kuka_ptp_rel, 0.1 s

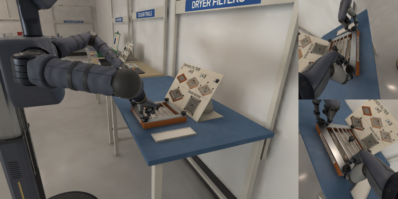R joints 86 36 -110 109 46 -46 60, 519 -54 919, 0 0 -100, 82 57 0, 13, tips 15 28 124, 15 66 125, 7 45 63, -10 43 56, -22 41 51. L joints 106 47 -137 104 108 -18 -21, 512 177 919, 0 0 -100, -51 86 0, 12, tips 16 -28 124, 15 -66 125, 7 -45 63, -10 -43 56, -22 -42 51. Torso joints 748. Base. Camera 236 -964 1388, 29 89 -36, 95 -31 0

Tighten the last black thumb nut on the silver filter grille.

R: PTP_REL {A1 -0.57, A2 -0.67, A3 0.73, A4 0.17, A5 -1.17, A6 -2.91, A7 3.07}
R: GRIP(0.0)
R: SET_thumb({thumb_x -0.8, thumb_y 1.3, thumb_z -1.1})
R: SET_index({index_x 1.0, index_y -2.8, index_z -1.1})
L: PTP_REL {A1 -2.93, A2 1.03, A3 4.11, A4 -1.66, A5 3.20, A6 -3.84, A7 -7.28}
L: GRIP(0.0)
L: SET_thumb({thumb_x -1.1, thumb_y 1.8, thumb_z 1.0})
L: SET_index({index_x -1.0, index_y -2.2, index_z 1.0})
